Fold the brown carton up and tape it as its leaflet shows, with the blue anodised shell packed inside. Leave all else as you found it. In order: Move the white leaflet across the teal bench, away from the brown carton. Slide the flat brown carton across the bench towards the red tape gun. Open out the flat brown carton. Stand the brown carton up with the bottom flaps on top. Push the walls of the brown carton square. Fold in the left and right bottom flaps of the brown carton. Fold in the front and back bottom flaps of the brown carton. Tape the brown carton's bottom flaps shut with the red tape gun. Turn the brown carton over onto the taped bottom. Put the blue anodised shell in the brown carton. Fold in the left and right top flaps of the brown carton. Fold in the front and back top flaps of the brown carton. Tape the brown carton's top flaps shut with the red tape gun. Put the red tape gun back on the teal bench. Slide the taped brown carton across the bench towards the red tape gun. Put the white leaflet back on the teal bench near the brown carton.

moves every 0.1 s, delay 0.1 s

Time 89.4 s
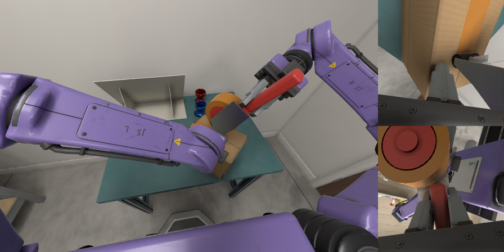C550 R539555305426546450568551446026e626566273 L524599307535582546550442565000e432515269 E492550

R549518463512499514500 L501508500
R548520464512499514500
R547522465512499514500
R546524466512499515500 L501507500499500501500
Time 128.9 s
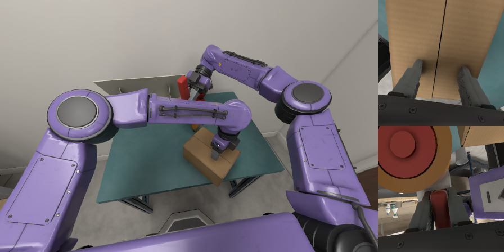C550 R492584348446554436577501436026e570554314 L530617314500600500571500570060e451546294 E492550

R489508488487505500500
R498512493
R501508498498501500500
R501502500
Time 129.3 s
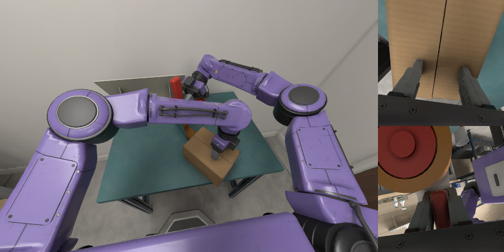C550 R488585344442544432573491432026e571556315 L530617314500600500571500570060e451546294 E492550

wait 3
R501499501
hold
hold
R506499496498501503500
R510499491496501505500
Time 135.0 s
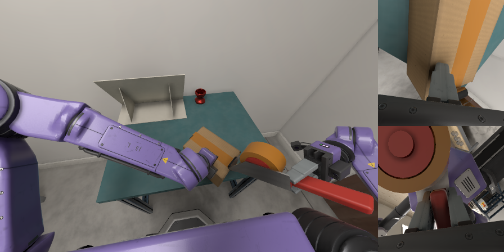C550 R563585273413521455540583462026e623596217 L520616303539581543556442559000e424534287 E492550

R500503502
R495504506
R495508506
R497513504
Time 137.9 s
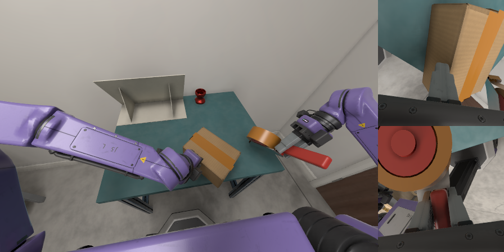C550 R579601308446580476584552484026e631584247 L507621300535586538559448562000e414536285 E492550

R499525565525493487500 L499525499e507514512
R497525565525493487500
R497525565524493487500 L499502500500500500500
R496525564524493487500
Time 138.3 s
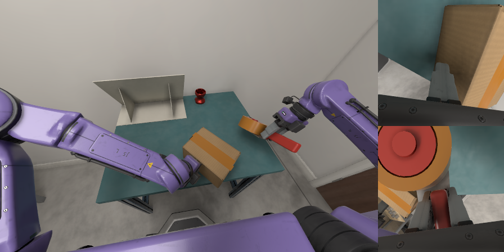C550 R578609328459591493591541502026e631579256 L506629300534587537559450563000e416539288 E492550

R495525564523493488500
R495525563522492488500
R494526563521492489500
R494527562520492488500
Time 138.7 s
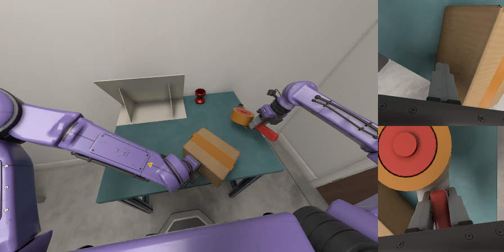C550 R576618350473595514595525519026e628570267 L506629300534587537560450563000e415539288 E492550

R494529560519492488500
R495531555517492489500e481494535 L500500499
R496529539513494492500
R497527523
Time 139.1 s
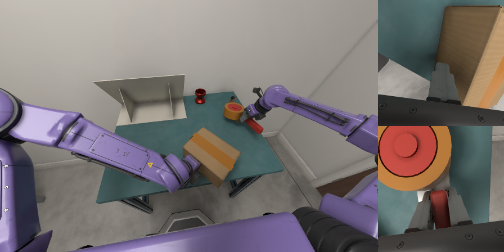C550 R575631373485593533595504532026e620564283 L506629300534587537559450563000e416539288 E492550

R499524509
R500523502
R500516500
R500510499
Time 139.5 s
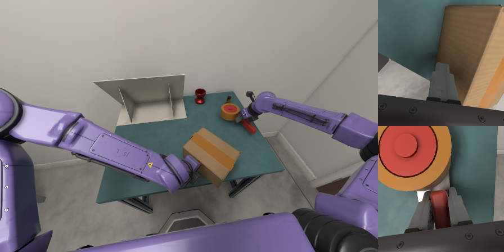C550 R574639377487591538594500534026e619566285 L506629300534587537560450563000e416539288 E492550

R500504500
R500502499498500500534
hold
hold
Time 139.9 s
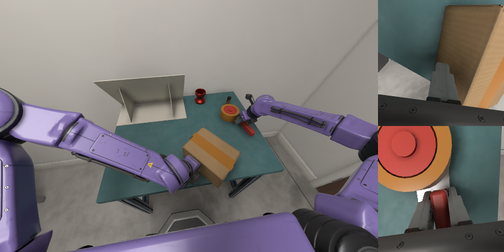C550 R574641377487591538594500534034e619566285 L506629300534587537560450563000e416539288 E492550

R500500500
hold
hold
hold
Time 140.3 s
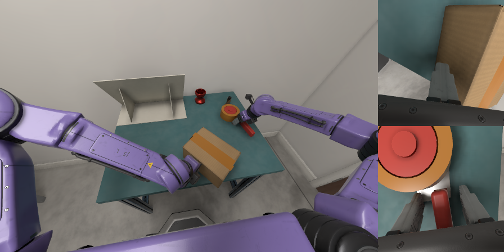C550 R574641377487592537594500534060e619566286 L506629300534587537560450563000e416539288 E492550

hold
R499500499
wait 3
R501477497
R500457494499501500500
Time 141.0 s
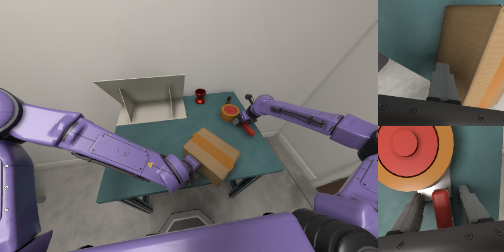C550 R574641377487592537594500534060e619566286 L506629300534587537560450563000e416539288 E492550

R494448484494508501500
R485457474486517503500
R474472464478527504500
R466482458472533505500
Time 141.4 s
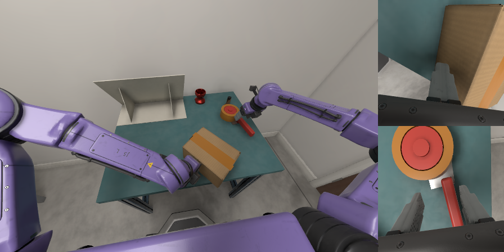C550 R571626371488595530597505522060e620562283 L506629300534587537560450563000e416539288 E492550

R461488453468536506500e481477517
R460489451467538506500e481479516
R459488451467538507500
R458489451467538506500
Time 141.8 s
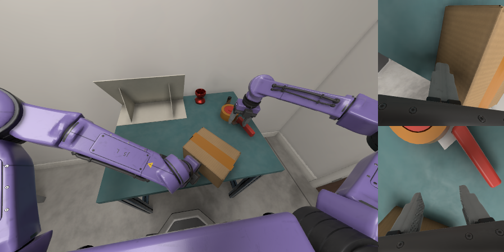C550 R556621353486599496595512470060e613553289 L506629300534587537560450563000e416540288 E492550

R458492453468537506500
R461499457471533505500
R469520466480523504500
R479538477 L500500500
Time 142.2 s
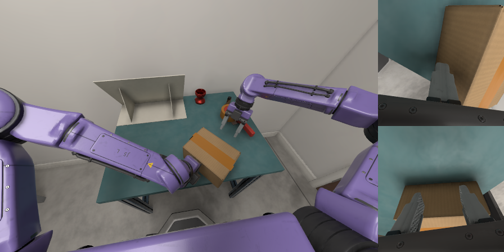C550 R544619340474593473577503436060e610549291 L506630300534587537560450563000e416540288 E492550

R489537487
hold
hold
hold
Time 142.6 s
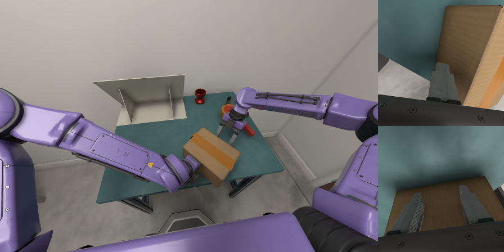C550 R540630335471591470573500431060e609552293 L506630300534587537560450563000e416540288 E492550

hold
R496500496 L504500503
R492501492 L508500506
R490500490 L509500507
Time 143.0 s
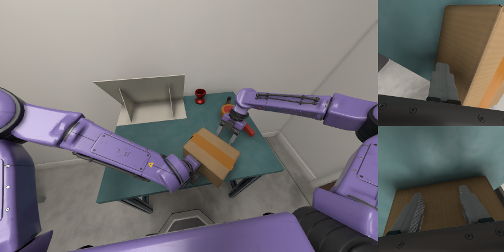C550 R539630335471591470573500431060e609552293 L507630301534587537560450563000e416540288 E492550

R493500491 L508500507
R502499495500503500500 L508500508500503500500
R512500497499507500500e514507488 L511500510500506500500
R521500498499511501500 L516500515500510500500
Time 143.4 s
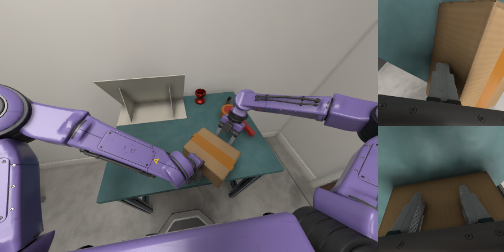C550 R539630333471591471572500430060e609551293 L509630303534587536561451562000e419540289 E492550

R527501498499513501500 L520500518500513499500
R531501498499515501500 L523500520501515499500
R533501498499516501500 L524500522501517499500e504518510
R534501497499517501500 L525500523501517499500e506521511
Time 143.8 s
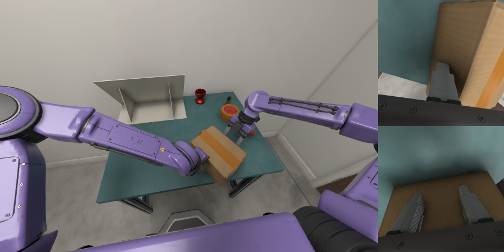C550 R549630333467591476560500420060e617555285 L515630308538587530570452553000e419542291 E492550

R535500497499518501500 L527500524500518499500
R534500497499518501500 L528500524500518498500
R533500497499517501500 L528500523500518498500
R530501496499516501500 L527500522501516498500
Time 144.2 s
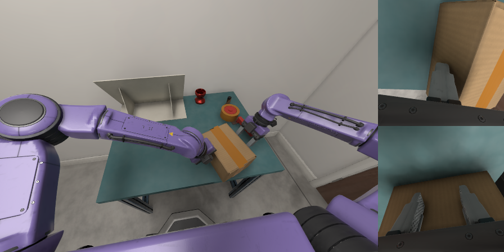C550 R561629332462591484541501409060e625563273 L523629315543588520580452537000e422549295 E492550

R527501496499515501500 L525500521501515498500
R523501496499513501500 L523500518501513498500
R518501497499511500500 L520500515500511498500
R511501498499507500500 L514500510500507499500
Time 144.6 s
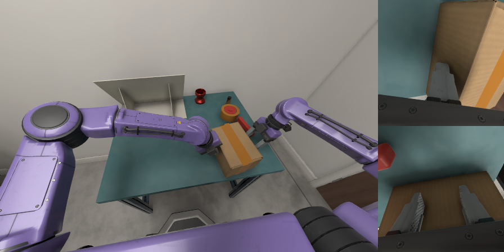C550 R572629331459591491524501403060e630576262 L531629322547588512585452522000e426557298 E492550

R505500499 L507500505
R507500500 L497500500
R511500501 L489500497
R512500502 L488500497501500499500
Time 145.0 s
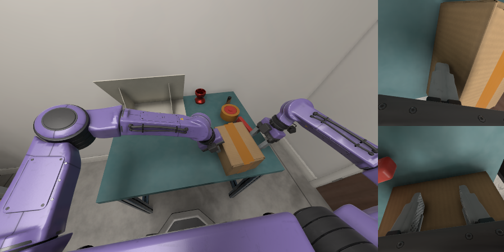C550 R575629331459591492520501402060e630581259 L532629323548587510586451518000e428559299 E492550

R507500501 L492500498
hold
hold
hold
R502489500 L498478499e495495498
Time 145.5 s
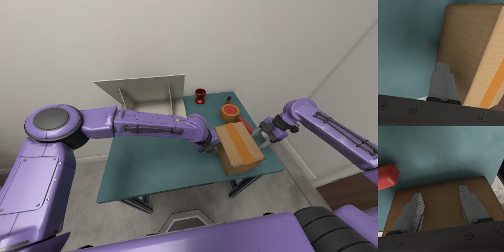C550 R577629332459591492520500402060e630582258 L530629323548587511585451518000e425559298 E492550

R503478501 L494457500500499500500
R504469501 L484443506500495500500
R504467500 L475446514500490500540
R505467499 L464455524500483500540
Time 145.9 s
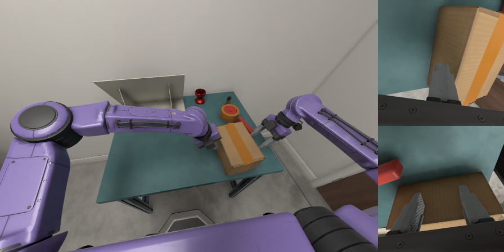C550 R578624332459591492520501402060e630581258 L528618323548587511585451519000e421554296 E492550

R506468500500500500534 L457464532500478500540e473477482
R508469499502501497500 L451470537500474500523e473481481
R510469499504502494500 L449473538500473500500
R512470498506503491500 L449473538500473500500
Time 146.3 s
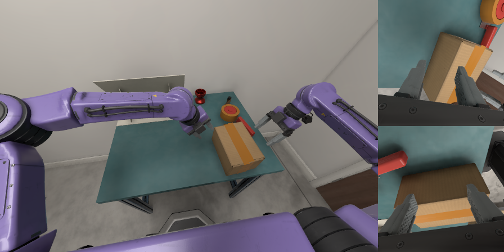C550 R580613332459591493519501402094e630580258 L514604333544587522578450538050e412546290 E492550

R513470497507503490500 L450473537500474501500
R514471496507503489500 L450473537500474501500
R514471496507503489500 L449473537500474501500e489486485
R514471497507503489500 L448472537500473500500e491488487
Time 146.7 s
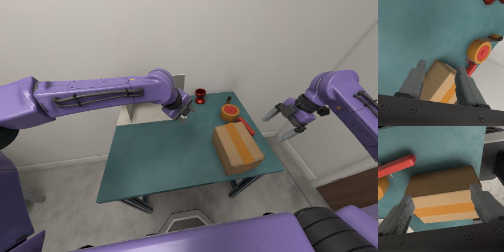C550 R586601331471596503516508402094e631580257 L495594348534587536559450563050e405538282 E492550

R513472497507503490500 L448473537500473500500e495489489
R510481498505502493500 L448473536500474500500e499489491
R505490499 L449473536500474501500e502490493
L449472536500474501500
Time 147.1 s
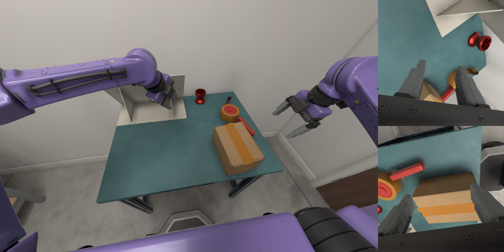C550 R590593330481598511514514402094e631580257 L479586359522587544539451578050e403535279 E492550

L449473536500473501500
L448473535501473501500
L448473535501473501500
L448473534501474501500
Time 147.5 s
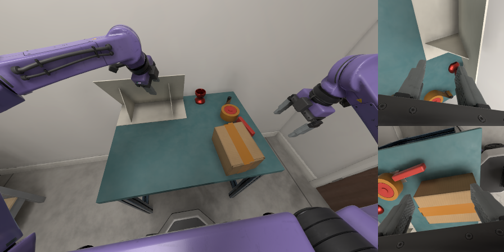C550 R590592330482598511514514402094e631579257 L461576371507587549513451586050e406532278 E492550

L451474533500475500500
L466482523500483500500
hold
L496498503501497501500
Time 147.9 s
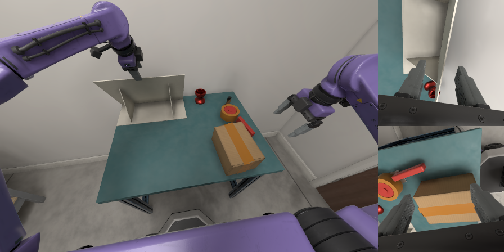C550 R590592330482598511514514402094e631579257 L444567382493587548488451586050e412531281 E492550

R500500499
hold
L501503501e498504502
L500517508500501500500
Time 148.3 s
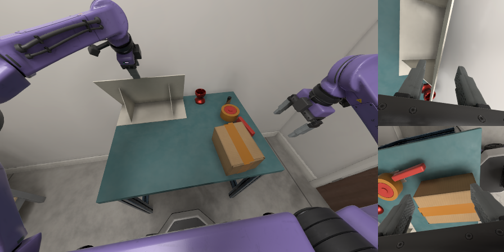C550 R590592330482598511514514402094e631579257 L443567383491587549486450586050e413531281 E492550

L499533515
L497542520500501499500
L497542521
L497538520
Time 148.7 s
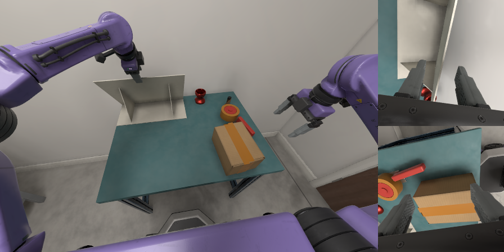C550 R590592330482598511514514402094e631579257 L443575387492587549486450586050e413535284 E492550

L497533519
L498523513
hold
hold
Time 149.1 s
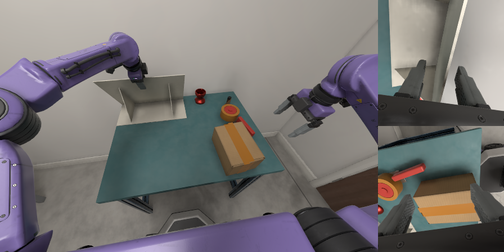C550 R590592330482598511514514402094e631579257 L442587394492587549486451586050e415541289 E492550

L500500499
hold
L500500500500500500460
L499500500500500500460
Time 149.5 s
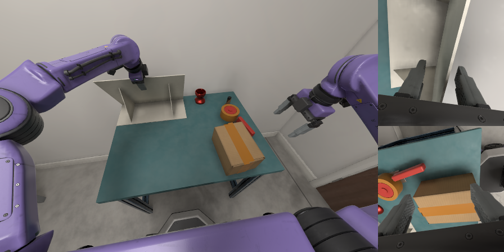C550 R590592330482598511514514402094e631579257 L442588394492587549486450586050e415541289 E492550

L500500500500500500467
hold
hold
L500501500500500500500
